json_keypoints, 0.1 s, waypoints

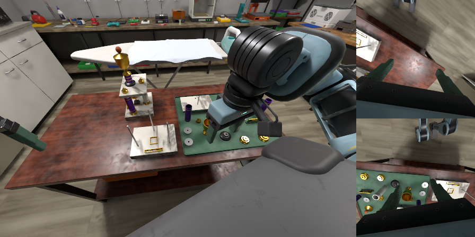R 327 -230 217, 0 0 -100, 0 100 0, 73. L 477 265 246, 0 0 -100, 0 100 0, 110. Base. Head -26 49. Camera 210 -34 501, 59 -28 -76, -44 -90 0
{"right": {"points": [326.9, -229.7, 336.9, 326.7, -276.4, 217.0, 326.7, -183.4, 216.8]}, "left": {"points": [476.9, 264.7, 365.7, 476.9, 329.6, 245.7, 476.9, 199.6, 245.8]}, "base": [0.0, 0.0, 0.000], "head": [-0.451, 0.859]}

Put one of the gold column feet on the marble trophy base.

{"right": {"points": [332.0, -325.5, 299.2, 332.0, -364.2, 179.2, 332.0, -286.9, 179.2]}, "left": {"points": [476.3, 264.8, 365.9, 476.3, 329.8, 245.9, 476.3, 199.8, 245.9]}, "base": [0.4, 0.3, 0.001], "head": [-0.441, 0.858]}
